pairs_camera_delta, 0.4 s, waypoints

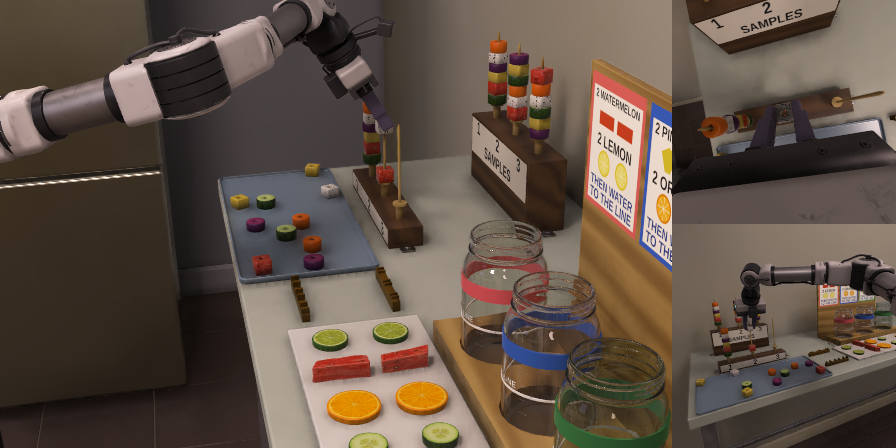R 78 -172 1625, 53 74 41, 18 38 -91, 23. Base. Camera 643, -4 -92 -39

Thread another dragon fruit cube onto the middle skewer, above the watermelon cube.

position x=+2 y=+57 z=+24 grip=-6 | base forward=+0 left=+0 turn_left=+0.0
